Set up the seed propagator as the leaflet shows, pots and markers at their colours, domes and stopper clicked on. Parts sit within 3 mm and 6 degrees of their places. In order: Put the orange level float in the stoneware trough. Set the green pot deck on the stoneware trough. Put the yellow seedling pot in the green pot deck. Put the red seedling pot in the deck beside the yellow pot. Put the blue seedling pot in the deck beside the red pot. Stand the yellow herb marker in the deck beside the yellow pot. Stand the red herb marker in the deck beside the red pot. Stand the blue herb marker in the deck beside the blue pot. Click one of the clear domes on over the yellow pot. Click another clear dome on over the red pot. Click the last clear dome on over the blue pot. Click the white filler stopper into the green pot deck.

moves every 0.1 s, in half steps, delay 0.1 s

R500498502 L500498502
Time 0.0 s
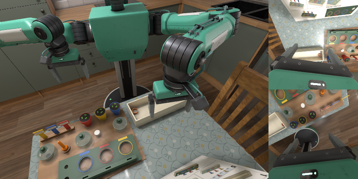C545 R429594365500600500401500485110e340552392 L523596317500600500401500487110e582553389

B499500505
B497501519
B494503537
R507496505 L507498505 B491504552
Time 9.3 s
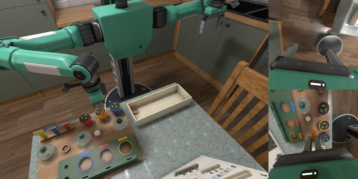C545 R460618343500600500458500591011e367561367 L608591459501600500409500459110e629577541

R588496557500500500500e576478462
R588498557e583474465
R589498555e588476468
R585502554e588482472
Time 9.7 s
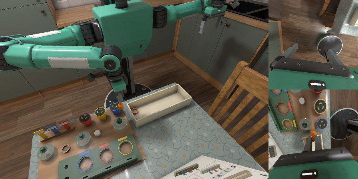C545 R480618356499600500458500591011e384557359 L608591459501600500409500459110e629577541

R569518544
R548534532
R523534516
R505522503
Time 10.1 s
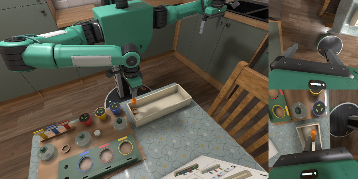C545 R493623364499600500458500591011e400555354 L609591459501600499409500459110e629577540

R496512501
R496506501
hold
hold
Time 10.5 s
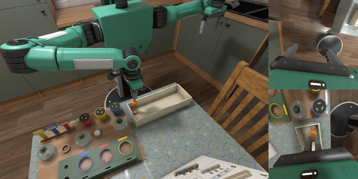C545 R493626364500600500458500591011e401557353 L608591459501600499409500459110e629577541

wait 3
R496500501
hold
hold
R496498501
hold
hold
R494510501
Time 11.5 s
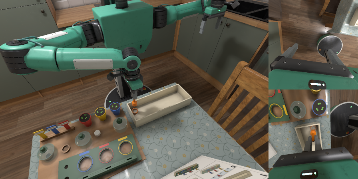C545 R493626364500600500458500591011e401557353 L609591459501600499409500459110e629577541

R492522501
R492538501
R496548503
R498550500
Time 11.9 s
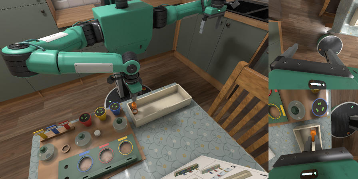C545 R492633364500600500458500591011e401560352 L609591459501600499409500459110e629577541

R498544500e507516495
R496532501
R498522500
R498516502
